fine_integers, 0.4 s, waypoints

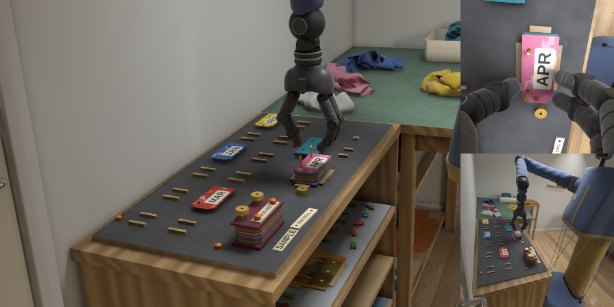R 570 -91 104, -1 0 -100, -98 -20 1, 39, tips 0 -32 177, 15 30 178, -15 30 178. Base. Camera -188 1099 617, 60 -72 -36, -78 -62 -6
57030,-9122,10421,24333,-19767,-76,3948,0,-3167,17669,1517,3018,17841,-1517,3043,17840,0,0,0

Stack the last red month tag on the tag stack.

63472,4147,9421,24281,-19727,-133,3910,0,-3184,17661,1517,3032,17812,-1517,3046,17806,1,18,1
